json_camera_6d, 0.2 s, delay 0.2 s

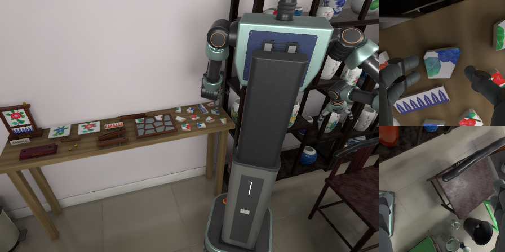R 783 -44 1291, 39 52 76, 92 -17 -35, 126, tips 0 -75 146, 12 74 147, -12 74 147. L 190 -134 1680, 0 80 60, -6 59 -80, 59, tips 0 39 146, 12 -37 147, -12 -37 147. Base. Camera 946, 0 -80 -60
{"right": {"position": [0.783, -0.044, 1.291], "rotation": [0.055, -0.838, 0.542, 0.921, -0.168, -0.352], "gripper": 0.126, "thumb": [0.000, -0.075, 0.146], "index": [0.012, 0.074, 0.147], "middle": [-0.012, 0.074, 0.147]}, "left": {"position": [0.190, -0.134, 1.680], "rotation": [0.998, 0.032, -0.048, -0.058, 0.595, -0.802], "gripper": 0.059, "thumb": [0.000, 0.039, 0.146], "index": [0.012, -0.037, 0.147], "middle": [-0.012, -0.037, 0.147]}, "base": [0.000, 0.000, 0.000]}

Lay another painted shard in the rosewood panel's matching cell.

{"right": {"position": [0.784, -0.044, 1.291], "rotation": [0.055, -0.839, 0.542, 0.920, -0.168, -0.353], "gripper": 0.126, "thumb": [0.000, -0.075, 0.146], "index": [0.012, 0.074, 0.147], "middle": [-0.012, 0.074, 0.147]}, "left": {"position": [0.190, -0.126, 1.687], "rotation": [0.998, 0.041, -0.056, -0.069, 0.592, -0.803], "gripper": 0.059, "thumb": [0.000, 0.039, 0.146], "index": [0.012, -0.038, 0.147], "middle": [-0.012, -0.037, 0.147]}, "base": [0.000, 0.000, 0.000]}
